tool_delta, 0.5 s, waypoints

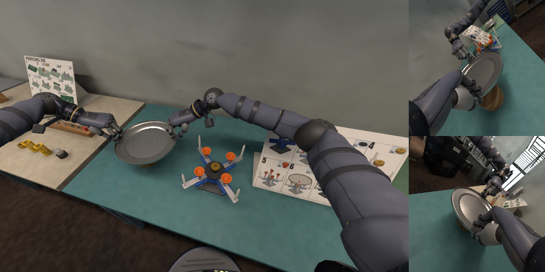R -113 424 405, -24 97 -1, -97 -24 -6, 0, tips 15 41 124, 24 54 125, 6 54 125, -10 43 56, -22 41 51. L -358 424 390, 24 97 1, -97 24 -6, 0, tips 15 -40 125, 24 -52 126, 6 -53 125, -10 -43 56, -22 -42 51. Base. Head -3 46. Camera 583, 0 72 69, 100 0 0

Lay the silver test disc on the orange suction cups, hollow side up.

R546427441500499506500t501512496i499497499m500494497r500500500l500500500 L534407482500501507500t501487495i497509496m500501500r500500500l500500500 B500500500 E500500
